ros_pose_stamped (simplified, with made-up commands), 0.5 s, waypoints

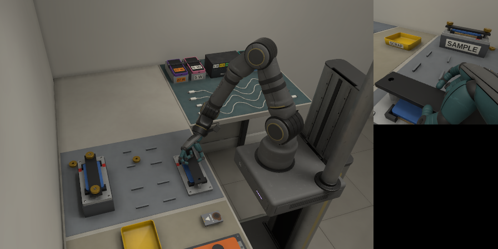R 351 -93 58, 0 61 -79, 100 -2 -2, 22, tips 15 15 91, 14 62 92, 5 37 53. Base. Camera 691 717 988, -27 -72 -64, -95 32 4
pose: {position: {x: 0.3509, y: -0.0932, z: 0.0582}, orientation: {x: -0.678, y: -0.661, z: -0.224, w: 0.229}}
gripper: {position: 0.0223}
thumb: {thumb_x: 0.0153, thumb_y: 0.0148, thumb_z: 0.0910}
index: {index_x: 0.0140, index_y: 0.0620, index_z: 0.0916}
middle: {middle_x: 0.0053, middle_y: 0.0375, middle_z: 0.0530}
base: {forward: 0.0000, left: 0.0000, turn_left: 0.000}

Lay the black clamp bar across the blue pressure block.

pose: {position: {x: 0.3507, y: -0.0935, z: 0.0515}, orientation: {x: -0.660, y: -0.679, z: -0.218, w: 0.235}}
gripper: {position: 0.0072}
thumb: {thumb_x: 0.0143, thumb_y: 0.0279, thumb_z: 0.0860}
index: {index_x: 0.0162, index_y: 0.0487, index_z: 0.0861}
middle: {middle_x: 0.0054, middle_y: 0.0370, middle_z: 0.0532}
base: {forward: 0.0001, left: 0.0001, turn_left: 0.000}
